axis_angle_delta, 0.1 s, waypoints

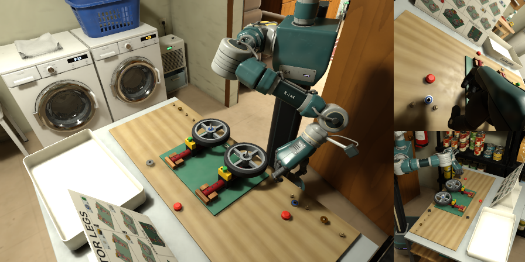R 505 103 88, 0 -1 -100, 73 -68 0, 25, tips 17 19 106, 16 75 108, 6 43 74, -10 40 66, -21 39 60. Base. Camera 1060 118 703, -67 -39 -64, -47 88 -5

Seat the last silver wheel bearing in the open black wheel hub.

position: 1.6 3.7 -4.4; rotation: 0.23 -0.21 0.95 2.0; gripper: 2.6; thumb: 0.0 0.0 0.0; index: 0.0 0.1 0.0; middle: 0.0 0.1 0.0; ring: 0.0 0.0 0.0; little: 0.0 0.0 0.0
base: 0.0 -0.1 0.0
